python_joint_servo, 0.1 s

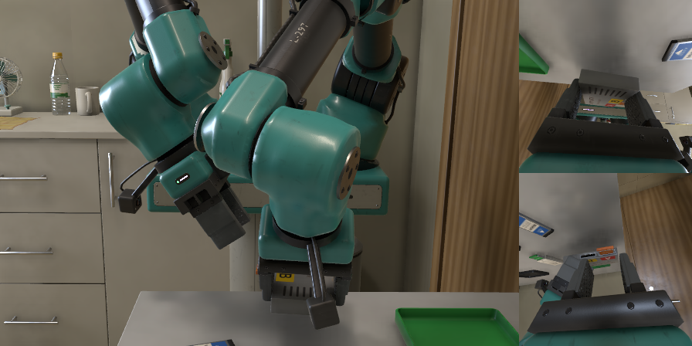R joints -13 45 105 29 28 -99, 580 -43 104, 4 56 -83, -100 7 0, 44. L joints -17 67 67 -9 81 -158, 662 45 65, -50 2 -86, -7 -100 2, 69. Camera 1297 6 345, -97 -2 -23, -2 100 1
right.servo_j([-0.222, 0.778, 1.829, 0.503, 0.490, -1.723])
right.gripper.move(0.044)
left.servo_j([-0.294, 1.172, 1.171, -0.156, 1.417, -2.755])
left.gripper.move(0.069)

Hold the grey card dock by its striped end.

right.servo_j([-0.211, 0.715, 1.845, 0.448, 0.532, -1.676])
left.servo_j([-0.275, 1.167, 1.180, -0.131, 1.393, -2.688])
left.gripper.move(0.059)
